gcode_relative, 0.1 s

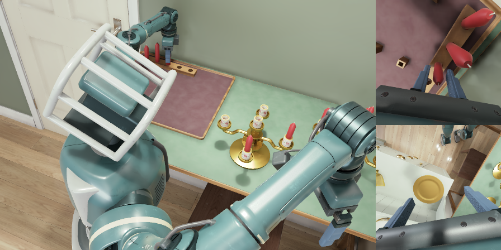R 372 -305 473, 0 0 -100, 0 100 0, 110. L 295 768 62, 0 0 -100, 27 96 0, 36. Base. Camera 58 -603 1040, 17 68 -71, 98 -20 4

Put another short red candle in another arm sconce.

T2 G91 G1 X-0.1 Y0.0 Z-0.3
